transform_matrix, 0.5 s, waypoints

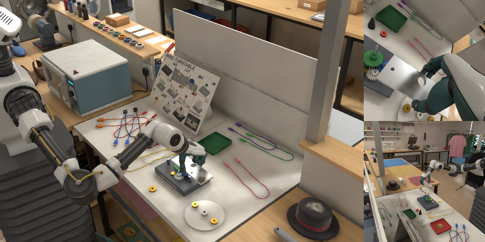R 480 -472 1022, 0 0 -100, 99 13 0, 53, tips 15 10 125, 24 78 125, 6 78 125, -10 42 56, -22 42 51. Camera -84 -1423 1955, 41 73 -55, 86 -51 -5
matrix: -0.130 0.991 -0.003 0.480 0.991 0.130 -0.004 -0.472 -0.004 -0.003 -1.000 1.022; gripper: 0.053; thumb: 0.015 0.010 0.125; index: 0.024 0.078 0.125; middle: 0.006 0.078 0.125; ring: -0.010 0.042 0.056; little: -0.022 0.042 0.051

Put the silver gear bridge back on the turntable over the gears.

matrix: -0.121 0.993 -0.003 0.494 0.993 0.121 -0.002 -0.360 -0.002 -0.003 -1.000 1.015; gripper: 0.038; thumb: 0.016 0.033 0.121; index: 0.023 0.067 0.123; middle: 0.006 0.067 0.123; ring: -0.011 0.042 0.057; little: -0.021 0.042 0.051
